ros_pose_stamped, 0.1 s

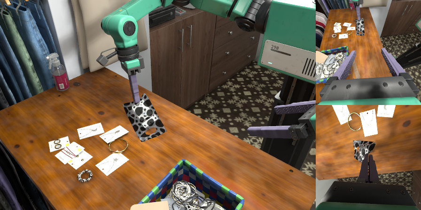R 471 -353 108, 3 17 -99, -39 -91 -16, 2. L 468 62 248, -16 -78 -60, -99 13 10, 80. Camera 916 193 602, -56 -57 -60, -70 72 -2
right_pose: {position: {x: 0.4712, y: -0.3526, z: 0.1081}, orientation: {x: -0.977, y: 0.197, z: 0.003, w: 0.085}}
right_gripper: {position: 0.0016}
left_pose: {position: {x: 0.4683, y: 0.0624, z: 0.2483}, orientation: {x: 0.607, y: -0.658, z: 0.260, w: 0.361}}
left_gripper: {position: 0.0800}

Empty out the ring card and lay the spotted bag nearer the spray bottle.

right_pose: {position: {x: 0.4767, y: -0.3425, z: 0.1193}, orientation: {x: -0.977, y: 0.196, z: -0.012, w: 0.083}}
right_gripper: {position: 0.0000}
left_pose: {position: {x: 0.4682, y: 0.0622, z: 0.2484}, orientation: {x: 0.607, y: -0.658, z: 0.261, w: 0.361}}
